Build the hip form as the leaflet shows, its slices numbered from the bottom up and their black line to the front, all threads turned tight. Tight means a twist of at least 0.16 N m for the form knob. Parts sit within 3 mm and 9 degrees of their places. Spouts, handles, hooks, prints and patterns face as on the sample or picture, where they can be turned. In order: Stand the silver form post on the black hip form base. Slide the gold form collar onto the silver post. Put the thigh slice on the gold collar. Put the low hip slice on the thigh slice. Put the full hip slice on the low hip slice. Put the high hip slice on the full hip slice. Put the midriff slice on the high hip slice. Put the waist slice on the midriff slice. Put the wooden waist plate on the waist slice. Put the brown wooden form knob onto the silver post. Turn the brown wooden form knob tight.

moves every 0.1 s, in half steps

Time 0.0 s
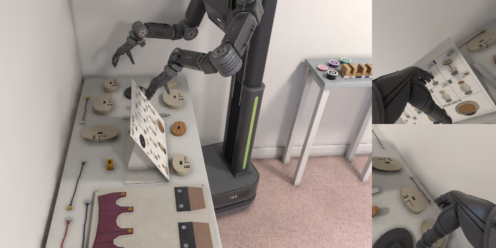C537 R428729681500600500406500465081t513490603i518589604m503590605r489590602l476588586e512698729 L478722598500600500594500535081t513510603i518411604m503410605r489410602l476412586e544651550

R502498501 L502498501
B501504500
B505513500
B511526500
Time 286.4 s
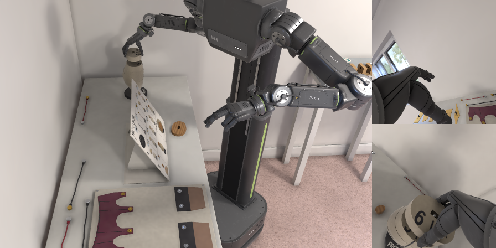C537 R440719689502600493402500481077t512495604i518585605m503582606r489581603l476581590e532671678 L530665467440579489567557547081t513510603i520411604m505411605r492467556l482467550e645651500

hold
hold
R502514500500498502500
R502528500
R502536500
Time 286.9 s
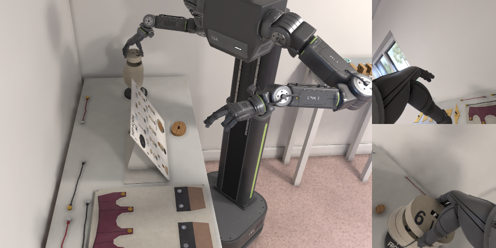C537 R440721689501600492402500481077t512495604i518585605m503582606r489581603l476581590e532671677 L530665467440579489567557547081t513510603i520411604m505411605r492467556l482467550e645651500

R502534500t500525502i499486502m500488500r501495501
R502528500
R502520500
hold
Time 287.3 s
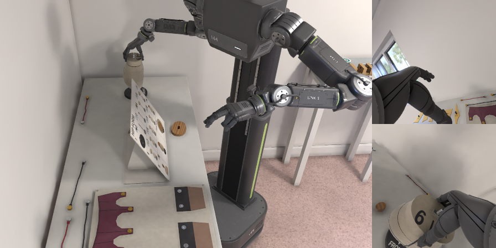C537 R440726689501600492402499480076t512495604i517584605m503582606r490581603l476581590e531673676 L530665467440579489567557547081t513510603i520411604m505411605r492467556l482467550e645651500

hold
hold
R500502500498500500500t500516502i500493502m500492500r500497500
Rt500504501i500498501m500498500r500499500
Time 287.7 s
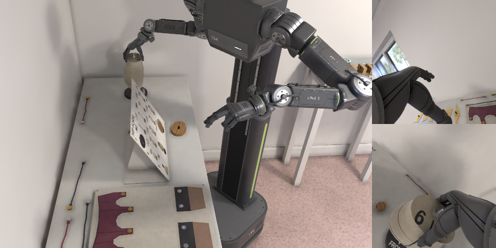C537 R440726689501600492402499480076t512495604i517585605m503583606r489581603l476581590e531673676 L531665467440579489567557547081t513510603i520411604m505411605r492467556l482467550e645651500

Rt500499500i500500501m500501500r500501500l500501500
Rt500499500i500499500m500502500r500501500l500501499
Rt500499500i500499500m500502500r500501500l500502499
Ri500499500m500503500r500503500l500503498
Rt500498499i500503498m500507499r500508499l499508496
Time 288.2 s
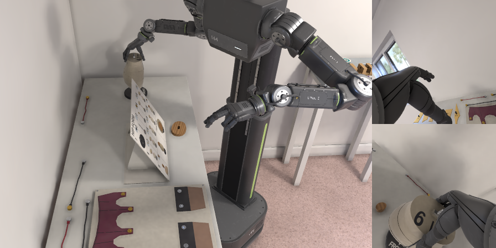C537 R440726689501600492402499480081t512488603i518588605m503585606r489583603l477581589e531673676 L531665467440579489567557547081t513510603i520411604m505411605r492467556l482467550e645651500

Rt500493496i500512494m501512495r500513496l499514491
Rt501487491i500517488m501513493r500518491l499517488
Rt500483489i500521483m501517489r500517489l499516486
Rt500487489i500514487m500511492r500515489l498514486
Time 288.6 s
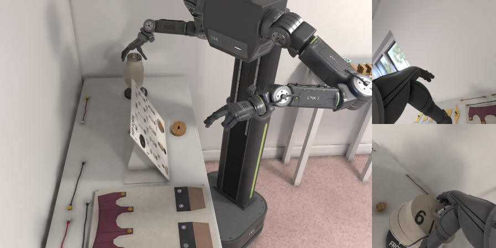C537 R440726689501600492402499480081t513475595i517603596m503600599r489601596l476596579e531673675 L530665467440579489567557547081t513510603i520411604m505411605r492467556l482467550e645651500

Ri500508494m500507495
Rm500506495r500506496
Ri500500501
hold
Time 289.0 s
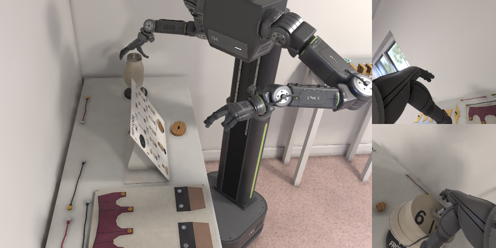C537 R440726689501600492402499480081t513469589i517611589m503610591r489611588l474605570e531673675 L530665467440579489567557547081t513510603i520411604m505411605r492467556l482467550e645651500

hold
hold
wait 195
R500474500t500504504i500495504m500495504r500494504l501496505
R502444496t500510508i500489508m500490508r500488508l502491509
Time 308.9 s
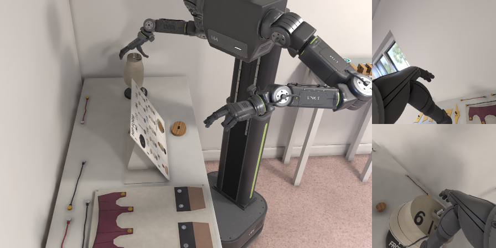C537 R440724689501600492402499480081t513470590i517608592m503609592r489608590l475603573e531673676 L530665467440579489567557547081t513510603i520411604m505411605r492467556l482467550e645651500

R515416480t500511509i500488509m500488509r500487509l502489511
R530406457502502498500t500509506i500488508m500488508r500488508l501490509
R545424427507504489500t500505503i500489507m500488507r500489507l500490507
R555456402515508480500t500504502m500490505r500495503l500496503e547490492
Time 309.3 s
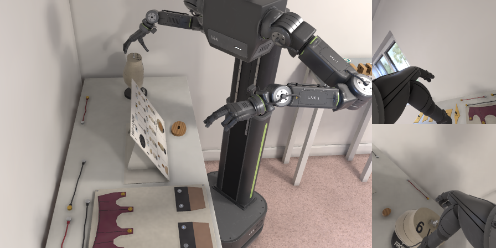C537 R445711681504600495402503482081t513481598i517594602m504594603r489593600l476590584e538669678 L531665467440579489567557547081t513510603i520411604m505411605r492467556l482467550e645651500

R557488386522512470500t500505503m500496503r500495503l500496503e530500488
R553508380524516467500t500506504i500496502m500497502e510494501
R551518379527516465500t500505503i500499500m500501500e486484518
R551524379527516465500t500503500i500494502m500496501e457472539
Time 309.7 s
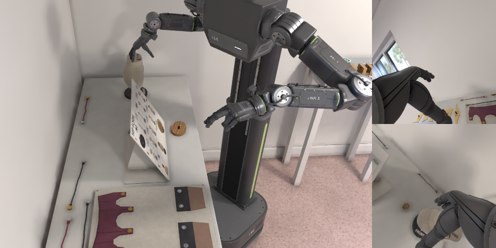C537 R455712662522597508403523492081t513487602i517589604m504590605r489590602l476587586e541667677 L531665467440579489567557547081t513510603i520411604m505411605r492467556l482467550e645651500

R555530380524516469500t500500499i500499501m500499500e419444564
R559536382522516472500t500505501i501500500e364404588
R567546387517516478500t500512504i500498500m500498500e331394580
R574556394512514485500t500521505i500493502m500495501e312408549
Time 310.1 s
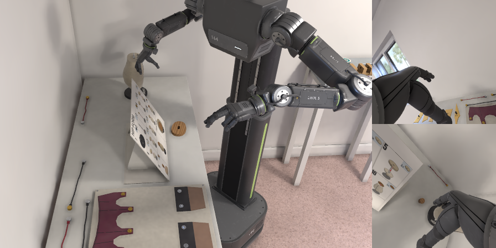C537 R465717643537591517407537504078t513495604i517582606m504588605r489590602l476587586e523655689 L531665467440579489567557547081t513510603i520411604m505411605r492467556l482467550e645651500

R578566405505512495500t500522504i500492502m500494501e343454511
R581572413500512504500t500492498i500508498m500502500e377494485
R582580424492510515500e447536473
R585586432487508525500i500510497e518566470
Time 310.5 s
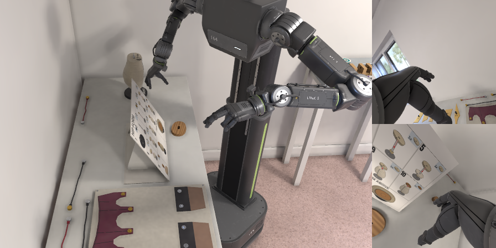C537 R477730628534593515406533510080t513494604i517586605m504588606r489590602l476587586e501652689 L530665467440579489567557547081t513510603i520411604m505411605r492467556l482467550e645651500

R586592438482506530500e577582467
R586592438480506534500e605584463
R586594438478506533500
R584594440477504535500
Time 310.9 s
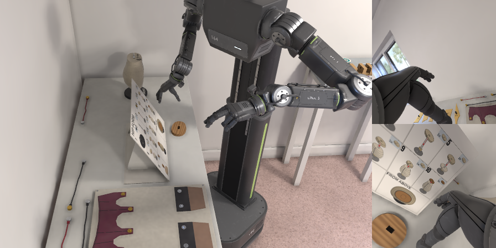C537 R491746618516599504402516512081t513490603i517587605m504589605r489590602l476587586e516666683 L531665467440579489567557547081t513510603i520411604m505411605r492467556l482467550e645651500

R580596443480504534500
R570598452482502528500e586552438
R553598464487502521500e556546442
R533592480
